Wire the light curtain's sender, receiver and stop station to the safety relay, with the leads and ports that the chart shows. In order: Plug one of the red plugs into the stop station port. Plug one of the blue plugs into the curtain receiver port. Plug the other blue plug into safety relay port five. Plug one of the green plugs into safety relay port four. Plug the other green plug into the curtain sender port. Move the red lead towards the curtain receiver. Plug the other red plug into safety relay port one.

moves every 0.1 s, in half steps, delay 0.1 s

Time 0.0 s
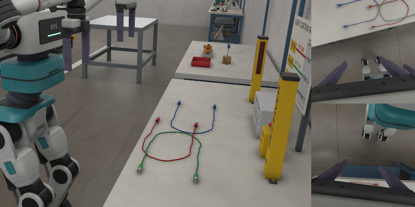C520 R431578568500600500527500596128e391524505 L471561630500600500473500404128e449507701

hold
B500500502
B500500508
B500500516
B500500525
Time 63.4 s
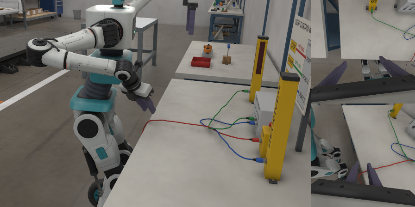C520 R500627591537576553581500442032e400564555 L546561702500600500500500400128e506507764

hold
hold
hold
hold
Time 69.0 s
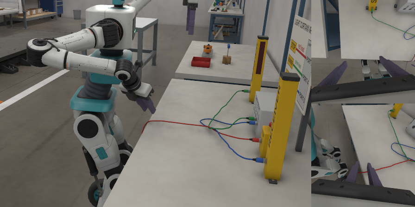C520 R500627591537576553581500442032e400564555 L546561702500600500500500400128e506507764

hold
hold
hold
hold
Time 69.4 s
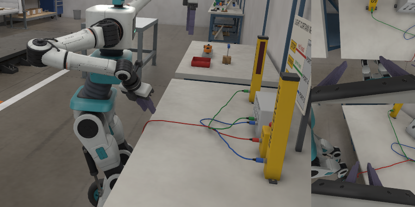C520 R500627591537576553581500442032e400564555 L546561702500600500500500400128e506507764

hold
hold
hold
hold
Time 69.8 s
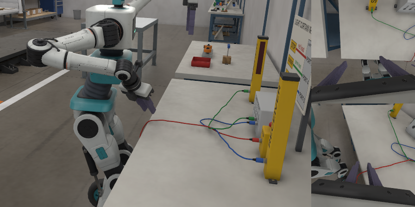C520 R500627591537576553581500442032e400564555 L546561702500600500500500400128e506507764

hold
hold
hold
hold
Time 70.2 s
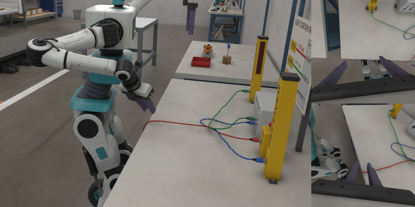C520 R500627591537576553581500442032e400564555 L546561702500600500500500400128e506507764

hold
hold
hold
hold
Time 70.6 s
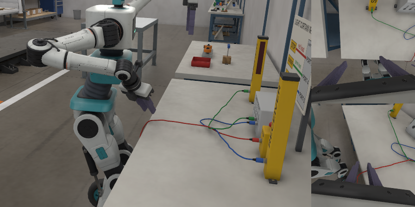C520 R500627591537576553581500442032e400564555 L546561702500600500500500400128e506507764

hold
hold
hold
hold
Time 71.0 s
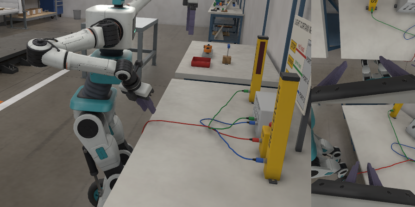C520 R500627591537576553581500442032e400564555 L546561702500600500500500400128e506507764

hold
hold
hold
hold
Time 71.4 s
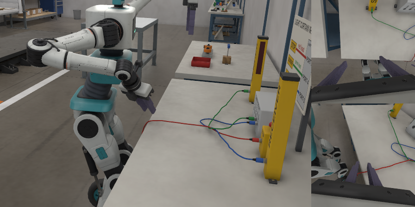C520 R500627591537576553581500442032e400564555 L546561702500600500500500400128e506507764

hold
hold
hold
hold
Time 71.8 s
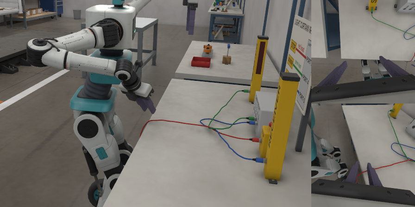C520 R500627591537576553581500442032e400564555 L546561702500600500500500400128e506507764

hold
hold
hold
hold
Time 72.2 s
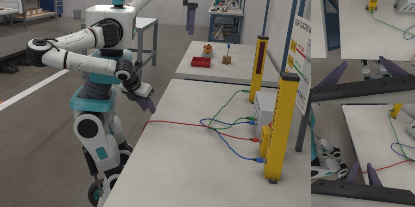C520 R500627591537576553581500442032e400564555 L546561702500600500500500400128e506507764

hold
hold
hold
hold
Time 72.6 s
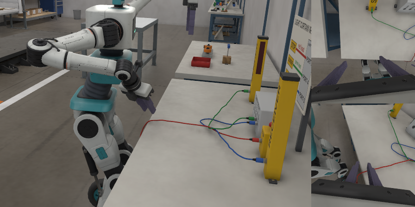C520 R500627591537576553581500442032e400564555 L546561702500600500500500400128e506507764

hold
hold
hold
hold
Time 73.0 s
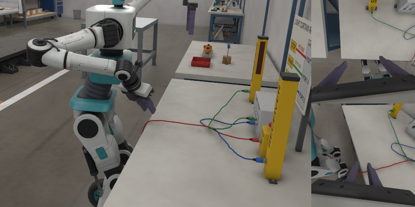C520 R500627591537576553581500442032e400564555 L546561702500600500500500400128e506507764

hold
hold
hold
hold
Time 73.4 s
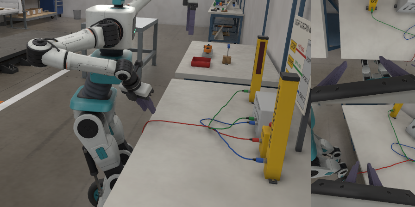C520 R500627591537576553581500442032e400564555 L546561702500600500500500400128e506507764

hold
hold
hold
hold
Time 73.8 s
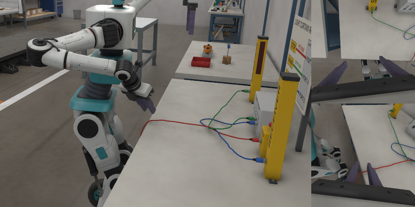C520 R500627591537576553581500442032e400564555 L546561702500600500500500400128e506507764

hold
hold
hold
hold
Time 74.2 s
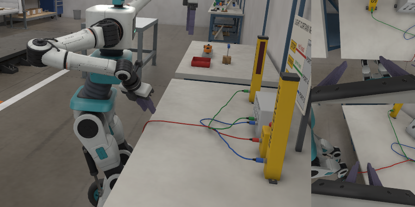C520 R500627591537576553581500442032e400564555 L546561702500600500500500400128e506507764

hold
hold
hold
hold
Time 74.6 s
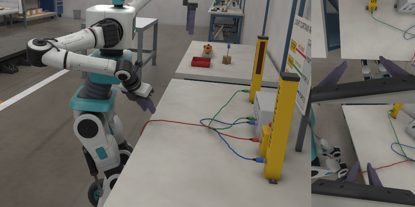C520 R500627591537576553581500442032e400564555 L546561702500600500500500400128e506507764

hold
hold
hold
hold
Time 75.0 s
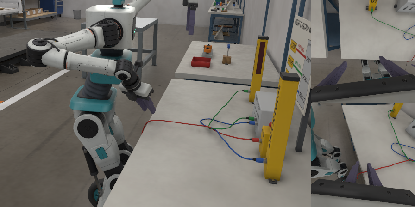C520 R500627591537576553581500442032e400564555 L546561702500600500500500400128e506507764

hold
hold
hold
hold
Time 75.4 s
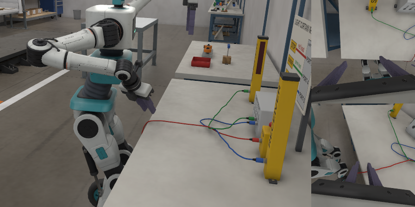C520 R500627591537576553581500442032e400564555 L546561702500600500500500400128e506507764

hold
hold
hold
hold
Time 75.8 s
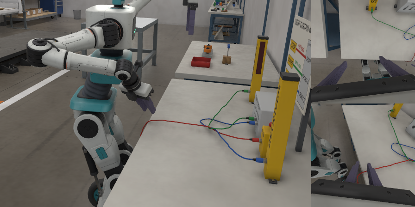C520 R500627591537576553581500442032e400564555 L546561702500600500500500400128e506507764

hold
hold
hold
hold
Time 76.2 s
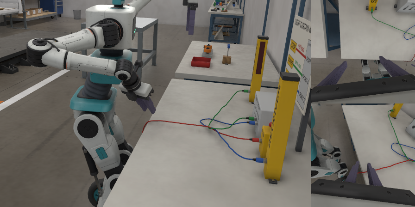C520 R500627591537576553581500442032e400564555 L546561702500600500500500400128e506507764

hold
hold
hold
hold
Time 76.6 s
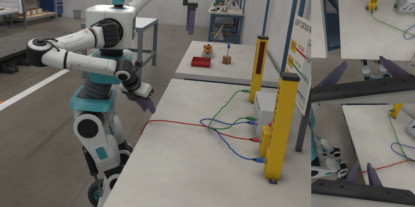C520 R500627591537576553581500442032e400564555 L546561702500600500500500400128e506507764

hold
hold
hold
hold
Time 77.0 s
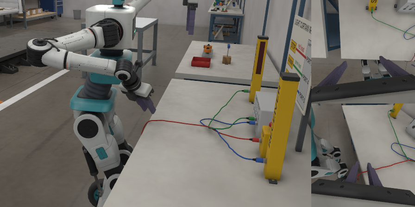C520 R500627591537576553581500442032e400564555 L546561702500600500500500400128e506507764

hold
hold
hold
hold
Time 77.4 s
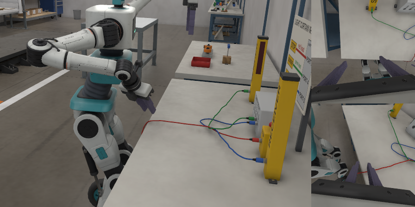C520 R500627591537576553581500442032e400564555 L546561702500600500500500400128e506507764

hold
hold
hold
hold
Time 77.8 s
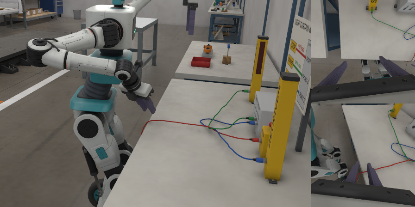C520 R500627591537576553581500442032e400564555 L546561702500600500500500400128e506507764

hold
hold
hold
hold
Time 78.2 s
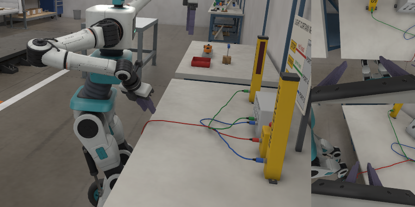C520 R500627591537576553581500442032e400564555 L546561702500600500500500400128e506507764

hold
R500496500496490502496
R502492498494478502500
R502490498490464504500
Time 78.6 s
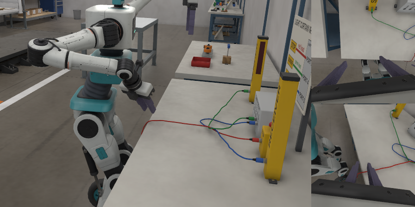C520 R500627591534578553584500446032e402563554 L546561702500600500500500400128e506507764

R502490498488452506500
R502492496484442507500e592494445
R502494494480436505500
R500496492480432503500
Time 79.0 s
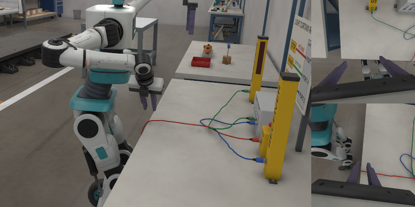C520 R500625590510584553598500483028e417562543 L546561702500600500500500400128e506507764

R500498492480432501500
R502500492480432497500
R504502490480432493500
R506506488482434491500
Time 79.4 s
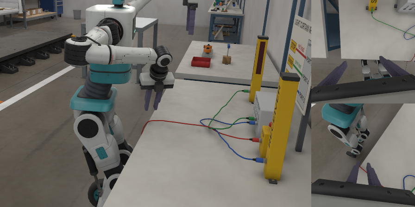C520 R501624588486592538594500535028e438557535 L547561702500600500500500400128e506507764

R506510490484434489500
R506512490486432486500
R506514490485432484500
R506520492487434484500
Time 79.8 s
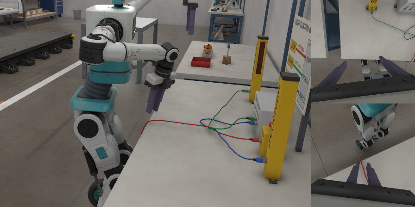C520 R502627585481597517564499577028e451555534 L546561702500600500500500400128e506507764

R508528494491440484500
R506538496496460488500
R502544498498482494500
R500538500
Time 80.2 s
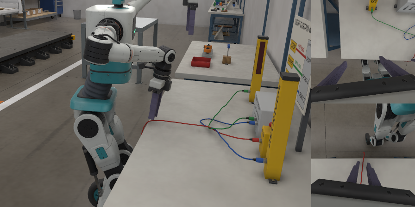C520 R503634584486599505531500595028e455555534 L546561702500600500500500400128e506507764

R500526500500500500472
R500514500
R500504500
hold
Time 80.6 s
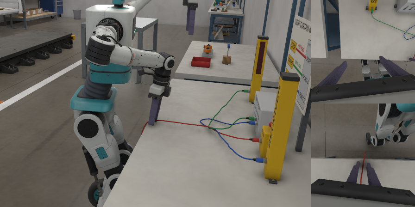C520 R503639584486599504530500595026e456555534 L546561702500600500500500400128e506507764

hold
hold
hold
hold
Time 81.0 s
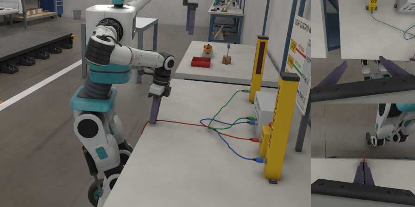C520 R503639584486599504530500595004e456555534 L546561702500600500500500400128e506507764

R504488498
R508474498
R512456496
R518442495
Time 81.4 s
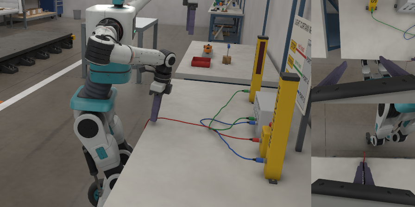C520 R504635584487599505530500595004e456555534 L546561702500600500500500400128e506507764

R524432493
R530424489
R538424487
R542426487500502500500
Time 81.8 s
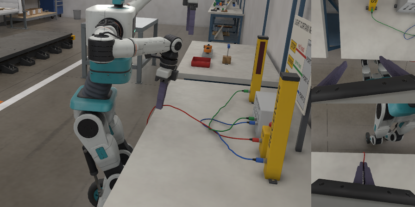C520 R510619582487599505530500595004e458554534 L546561702500600500500500400128e506507764

R547430484500504500500
R551434482498506500500e542478507 Le498500500
R557440482498506500500
R561444480498506500500
